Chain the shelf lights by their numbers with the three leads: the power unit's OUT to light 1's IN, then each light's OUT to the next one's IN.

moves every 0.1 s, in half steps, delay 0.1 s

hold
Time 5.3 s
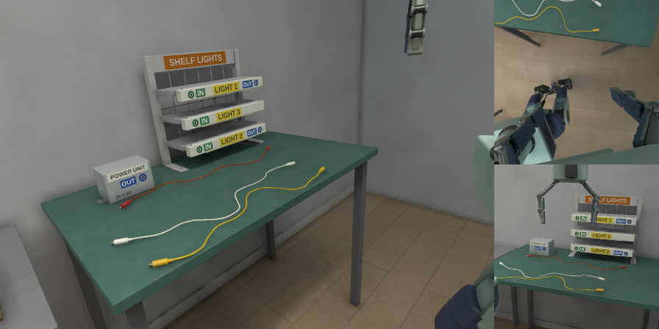C520 R592505421500600499540501592138e618411341

Re509502503
Re521506506
Re531508507
Re529506508
hold
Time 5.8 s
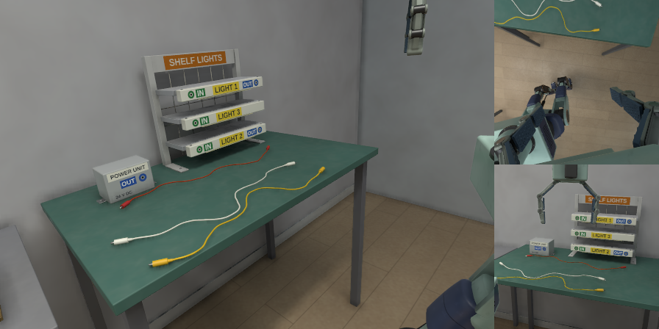C520 R592505422500600499539501592138e624412343

hold
hold
B503498500
B511493500
B523486500
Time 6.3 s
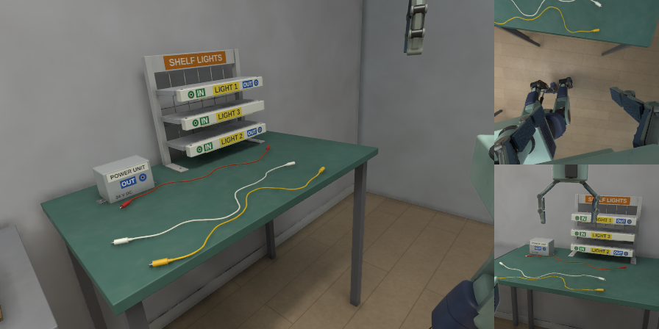C520 R591505423500600500540501592138e623412345

B535479500
B545473500
B550469500
B552467500
B550469500
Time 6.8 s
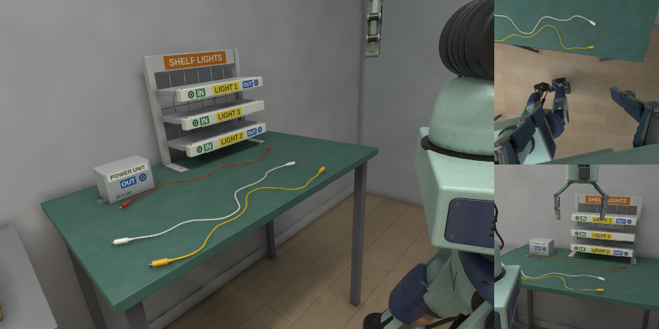C520 R577505443500600500540501592138e611412362

B547471500
B539476499
B529482499
B517490500
hold
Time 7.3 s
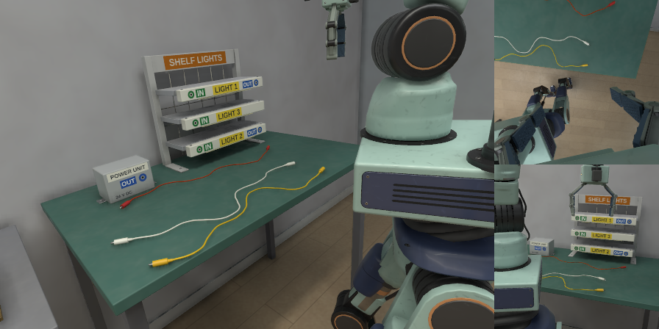C520 R563505465500600499540501592138e594412386

hold
hold
hold
hold
hold
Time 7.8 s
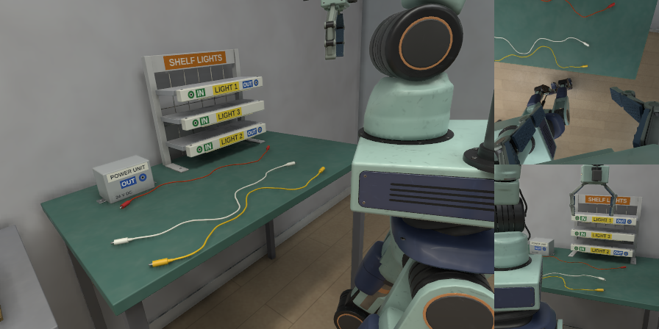C520 R563505464500600499540501592138e595412385

hold
R500506500
R500518500e500518500
R500534500e500536500
R500546500e500544500
R500550500e496540502
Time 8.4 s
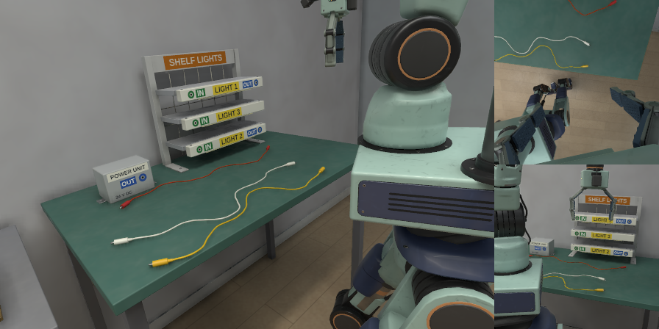C520 R563512464500600499540501592138e594418386

R499546501e499540501
R499542501e500542500
R500542500e501542499
R500540500e501542499
R500540500e501542499
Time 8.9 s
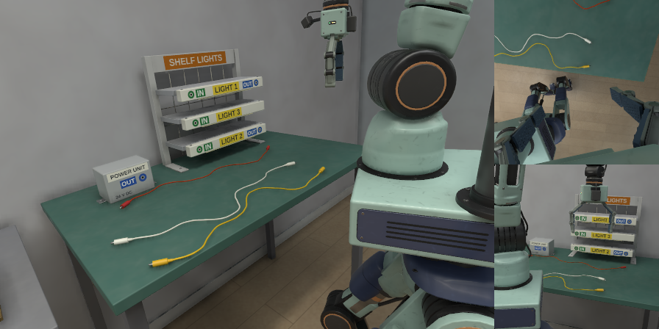C520 R563523464500600499540501592138e594427386

R500538500e501542499
R500528500e506542497
R500514500e506528497
hold
hold
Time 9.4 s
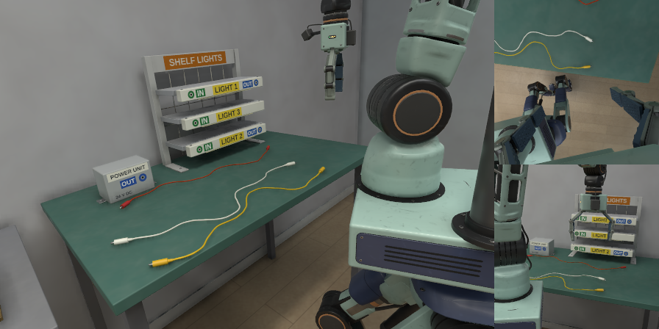C520 R563530464500600500540501592138e595438385

hold
hold
R476506497501488501460
R450514492504474501460
R426520488506470500460
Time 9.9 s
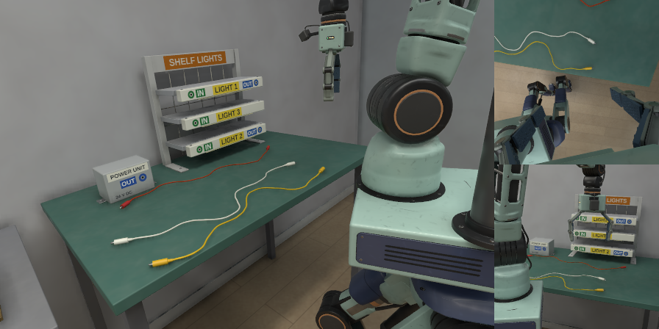C520 R559531464499600500534500594135e594437386

R412524486504470501460
R400526486504470504460
R393528485504470504460
R392528484504470504460
R392530484504472504460
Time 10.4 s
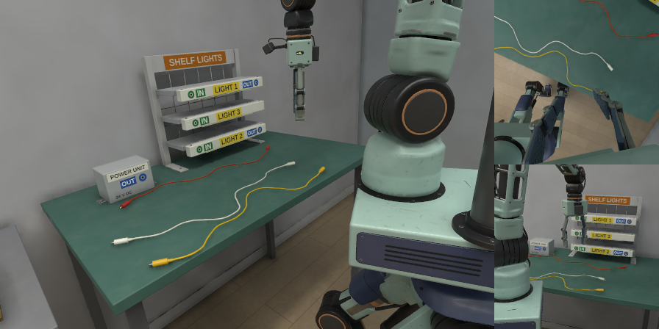C520 R534538460498600504506496600069e584435389

R392530484504470504469
R391530485506470505500
R392530487504470507500
R392530487503470506500e389518478
R391530488503470506500e402524488
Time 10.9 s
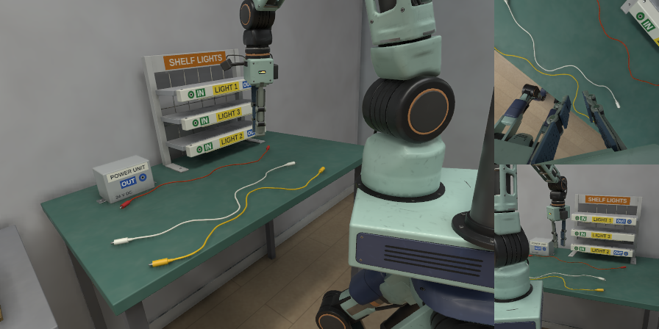C520 R502546455492599506476492597030e549437384

R391532485503470506500e418526494
R393532488502470507500e429526502
R391532488502470507500e432528505
R391532488502470507500e435532508
R393530488502470507500
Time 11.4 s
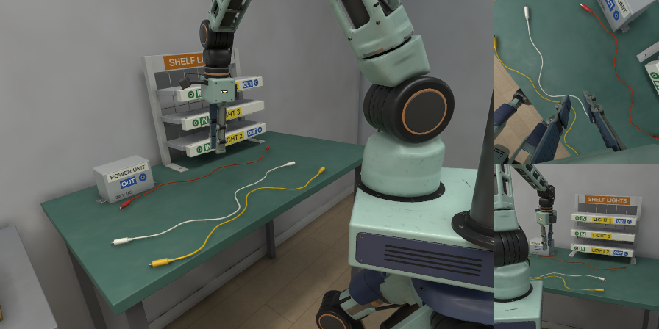C520 R473555451487599505450489586030e527445384

R392532490502470507500
R391534491503470508500
R389534493503470508500
R392534492502470507500e441550522
R392536495499470507500e441556525
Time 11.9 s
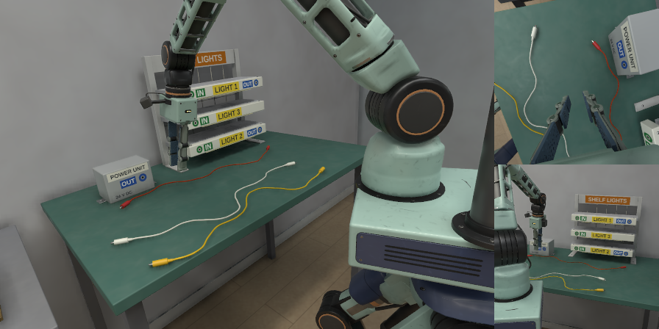C520 R447563448481598503431485571030e514454388

R391538497500470508500
R395538501500472508500
R398538504500470508500
R407540509499470507500
R421536514499470507500
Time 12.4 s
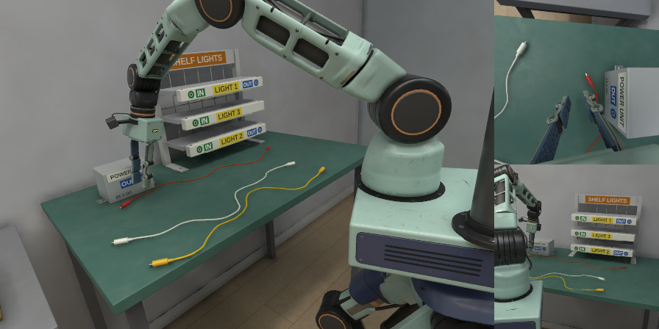C520 R419574447477597496415482549030e499472397

R443530518500470508500
R461524518500474508500
R481512515500484506500
hold
hold
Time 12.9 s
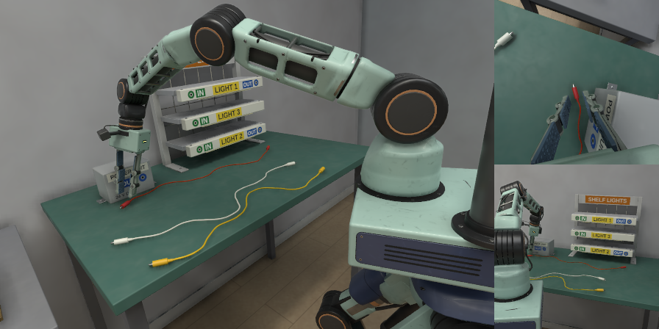C520 R407581451474596490407478530030e493487408

hold
R496514499499500501491
R493526496
R494532495500498500500e487522496
R496530496
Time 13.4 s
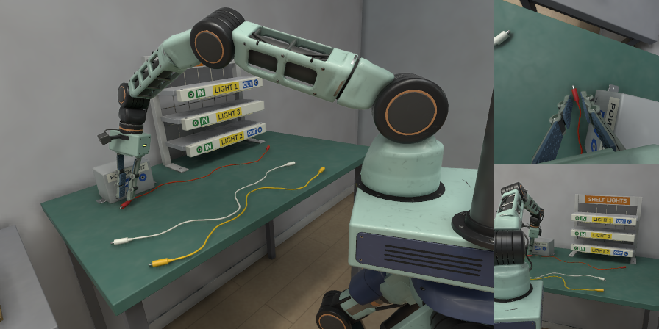C520 R406585450474596490407477529021e492490408

R497528497
R499520501
R500510500
R500510500500500500479
hold
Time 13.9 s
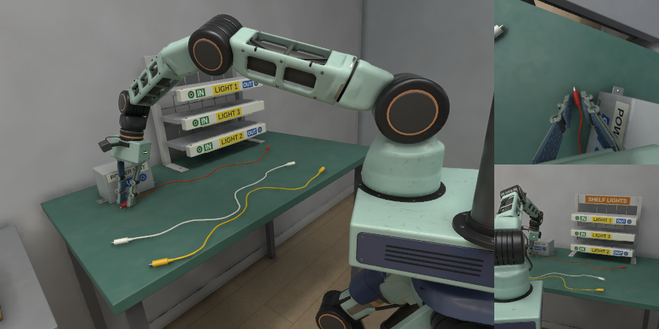C520 R406588450473596490407477529021e491492408

hold
hold
hold
hold
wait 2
R507496493501504499500
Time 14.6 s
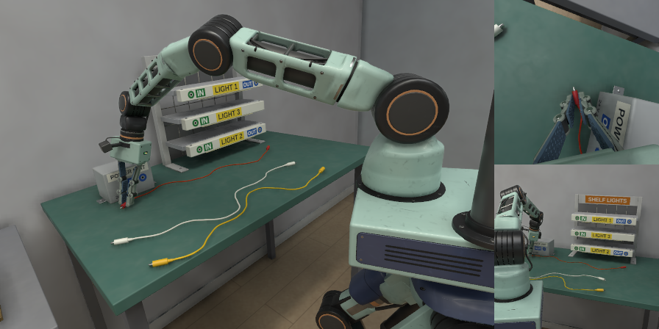C520 R406589450473596490407477529012e491492408

R514486485501508499500
R516476482504520496500
R519474485505532494500
R521476484505536491500
R522478485505538491500
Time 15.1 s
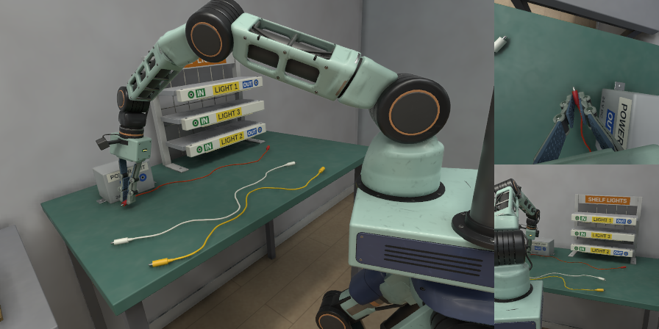C520 R410584446475597497413479544012e492482398

R521478487505538491500
R524480486504538490500
R526482486504538490500
R525482488503538491500
R529484489500538492500e497500462
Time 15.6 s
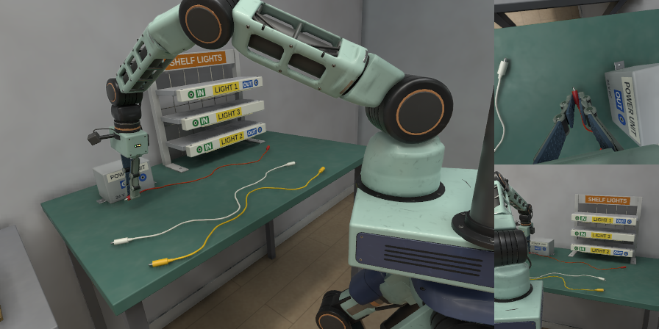C520 R416579442484598509432483572012e493479386

R531486490500538492500e499500466
R531490490498538493500e500498473
R531492493498538493500
R535496497497538494500
R535498500497538497500
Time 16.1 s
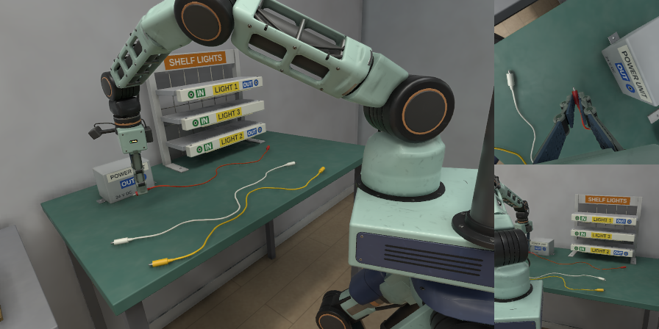C520 R424576440493599512458486590012e493478380

R534500504496538499500
R533502506496538499500
R526506513496540499500
R518504522496538502500
R505506530494538503500
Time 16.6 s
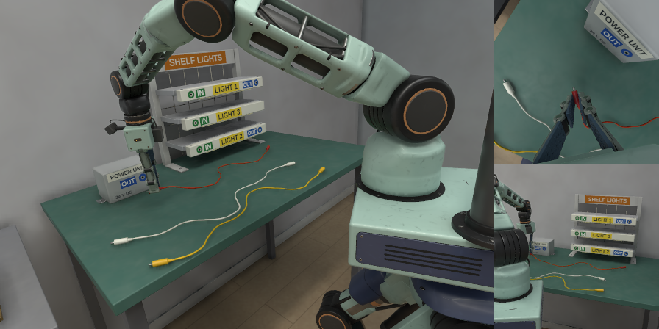C520 R433576442499600509496491599012e493477379

R497504533496538504500
R488504533497538506500e488524519
R483504530497536509500e488524516
R481504529499536510500
R481502529500538508500
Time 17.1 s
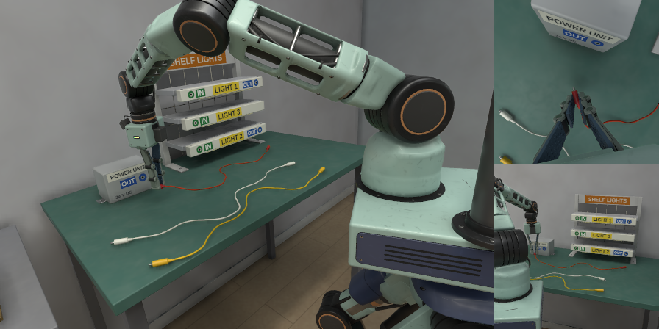C520 R431577450497600507528495596012e490482384

R480500528502538510500
R478502526500538511500
R478502526500536511500
R477502528503534511500
R477502525503528508500
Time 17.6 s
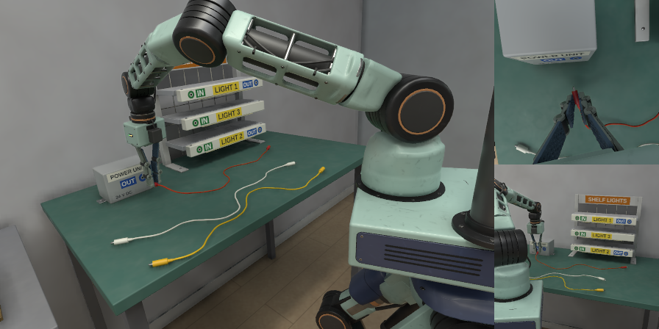C520 R425578458490599509563499578012e488487388

R477500522503522506500
R486500515502512504500
R497502506
hold
hold
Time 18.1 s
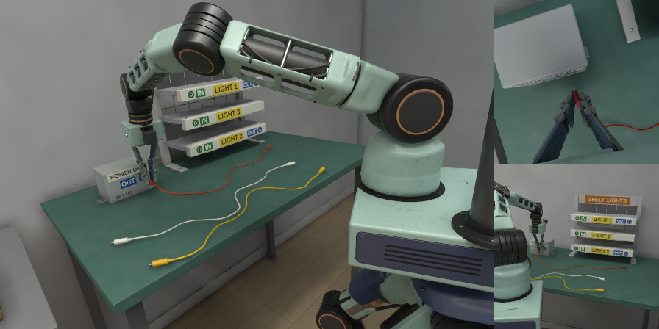C520 R421578462487598513573500569012e488490390

hold
hold
R491500516
R481500529500502500500
R480500530
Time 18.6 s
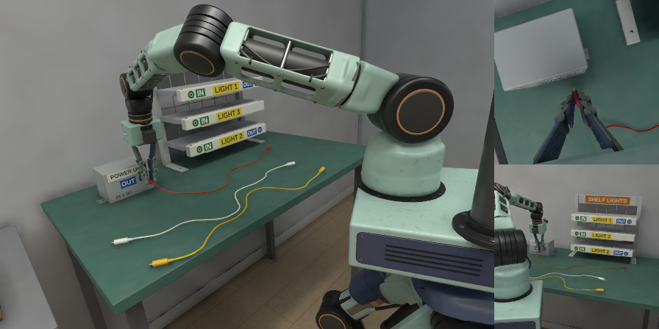C520 R419578465488598513573500568012e487492394

R484500520
R486498515
R489500512501500501500
R489500512
R489498512
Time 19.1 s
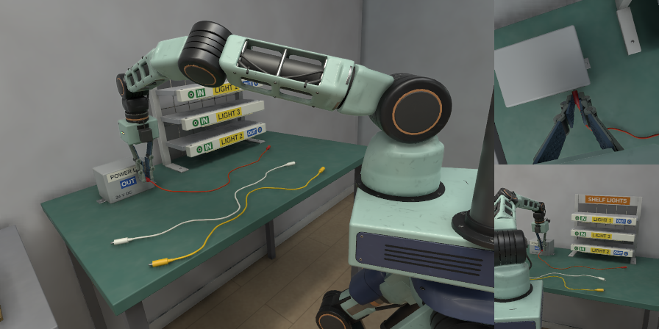C520 R416578469488598513573500568012e487496399

hold
R495500509
hold
R495500509503500503500
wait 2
R492500512503500503500
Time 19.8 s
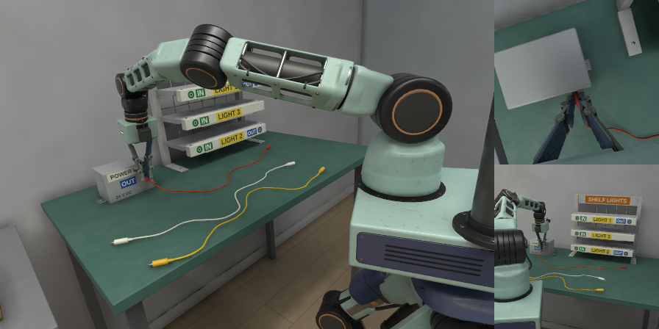C520 R416578469488599512573501568012e487497401

R489498515504500504500
hold
hold
R499500504501500501500
R501500499
R503500497
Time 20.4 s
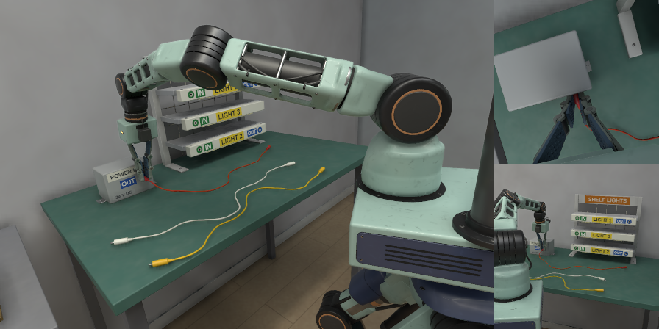C520 R415578470487598513573501568012e487497401

R503500497500500500500
hold
hold
R503500500500500497518
hold
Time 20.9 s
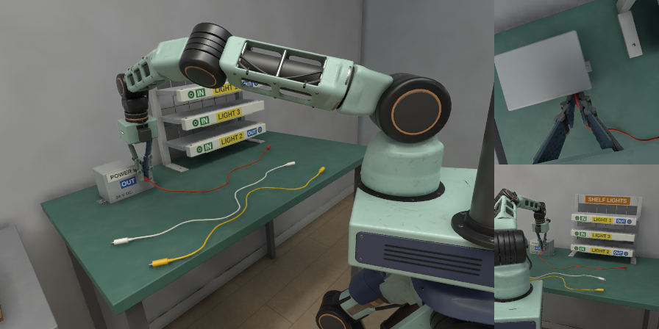C520 R415578470486598513573501568012e487496400

hold
hold
hold
hold
R504488496e500496489
R511468488
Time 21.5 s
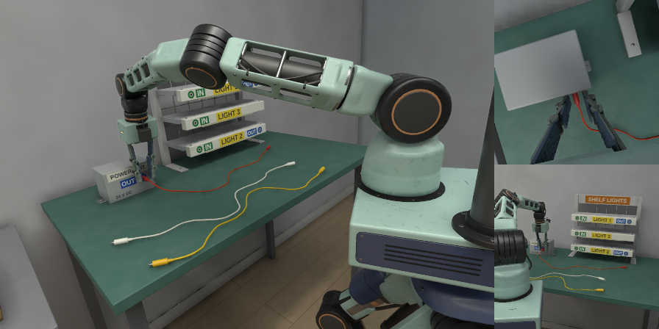C520 R415578470488598513573500568030e487497400

R525456474500504500500
R547458456500508500500
R570472469500514500500
R587488510499522499500
R594498549499526499500e514474500
